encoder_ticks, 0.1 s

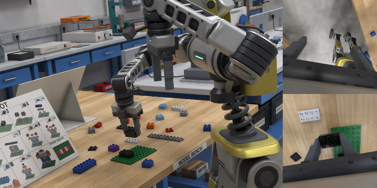R joints 67 65 -86 124 -105 93 14, 311 -277 73, -14 -15 -98, -72 69 0, 46. L joints 127 69 -88 117 -59 115 -124, 311 290 380, 0 0 -100, 0 -100 0, 110. Torso joints 477. Base. Camera 594 1448 628, -18 -96 -23, -97 21 -8
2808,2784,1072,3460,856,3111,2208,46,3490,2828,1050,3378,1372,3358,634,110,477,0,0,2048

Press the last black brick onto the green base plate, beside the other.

2780,2701,1053,3447,832,3100,2344,36,3490,2828,1049,3379,1373,3358,634,110,477,0,0,2048
